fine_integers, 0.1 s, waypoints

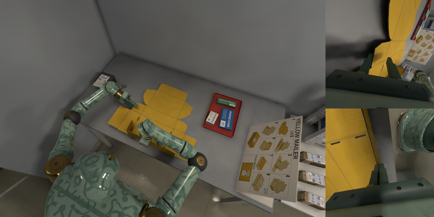R 470 -28 77, 0 7 -100, -100 1 0, 2. L 665 191 43, 2 -76 -65, 1 -65 76, 40. Base. Camera 213 -281 1029, 45 25 -86, 43 -90 -4
46982,-2797,7707,-21754,21951,753,248,66463,19078,4293,22721,205,128,4009,0,0,0

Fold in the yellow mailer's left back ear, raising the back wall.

46873,-2139,5308,-22075,22394,204,21,66423,15139,6794,25579,534,75,4000,12,14,7
